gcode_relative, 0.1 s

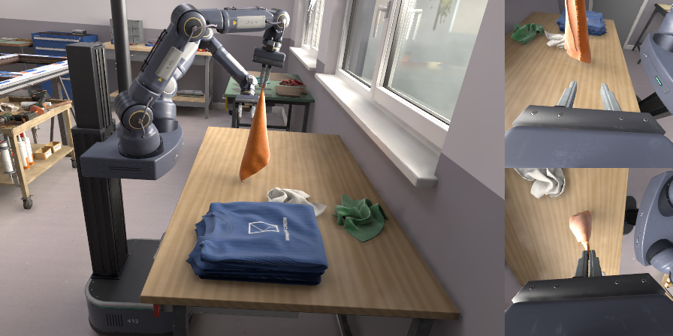R 495 -49 1178, -14 0 -99, -99 2 14, 3. L 444 174 985, -2 -86 -50, -100 2 0, 45. Base. Camera 425 -1348 1421, 4 91 -41, 100 -1 7

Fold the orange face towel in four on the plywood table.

T1 G91 G1 X0.0 Y0.0 Z0.0 A0.0 B0.0 C0.0 S0.0
T2 G91 G1 X-0.9 Y-6.5 Z-1.9 A-0.1 B0.1 C1.5 S42.3
